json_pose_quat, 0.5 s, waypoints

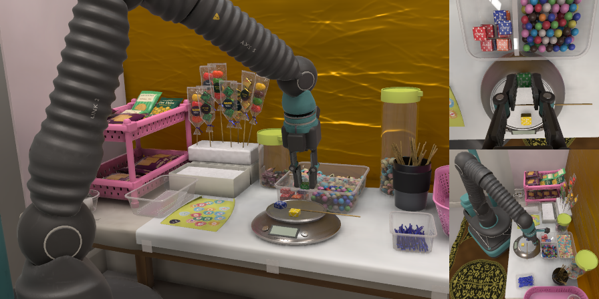R 572 87 83, 16 15 -97, 72 -70 1, 20. Camera 61 -821 418, 33 91 -24, 93 -35 -5
{"arm": {"position": [0.572, 0.087, 0.083], "rotation": [0.041, -0.916, -0.386, -0.104], "gripper": 0.020}}

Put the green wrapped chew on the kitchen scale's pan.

{"arm": {"position": [0.556, 0.050, 0.079], "rotation": [0.041, -0.917, -0.383, -0.100], "gripper": 0.017}}
